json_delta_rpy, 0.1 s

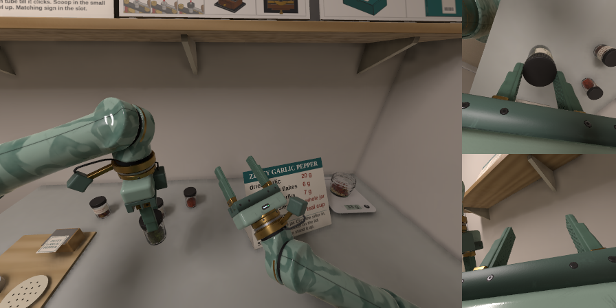R 492 -60 296, 77 38 52, 44 -90 0, 77. L 453 134 208, 1 1 -100, 96 26 1, 46. Base. Camera 170 -10 507, 87 -10 -48, -12 -99 0

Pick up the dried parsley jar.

{"right": {"position": {"x": -0.1, "y": 0.4, "z": 0.0}}, "left": {"grip": 0.33}, "base": {"forward": 0.7, "left": -2.6, "turn_left": -0.5}}
